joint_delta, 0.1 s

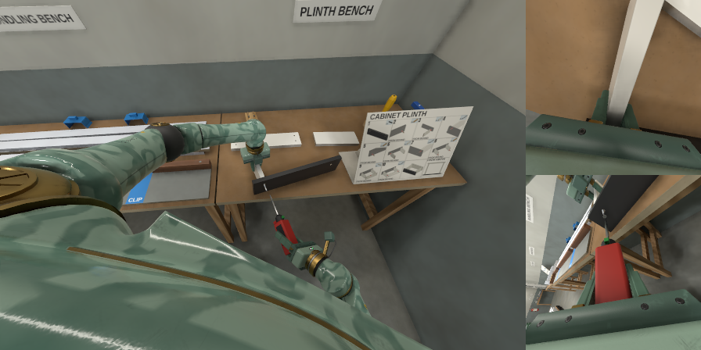R joints -10 16 -38 100 -126 33 -30, 282 40 56, 37 84 -40, 53 -55 -64, 42. L joints 57 31 -78 62 90 -83 -80, 509 259 43, 0 0 -100, 70 -71 0, 18. Torso joints 461. Base. Head 25 55. Camera 96 31 667, 51 24 -82, 43 -90 0

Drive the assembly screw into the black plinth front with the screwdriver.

R512485496485490503505490 L500501500502500500501482 B500500500
